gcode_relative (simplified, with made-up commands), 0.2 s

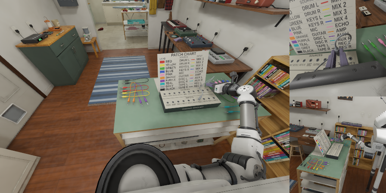R 716 -535 895, 87 13 -47, 15 -99 0, 13. Base. Camera 248 -10 1356, 66 -8 -75, -12 -99 0

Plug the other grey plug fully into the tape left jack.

G91 G1 X1.0 Y-0.2 Z-9.3 A0.0 B0.0 C0.0 S0.0
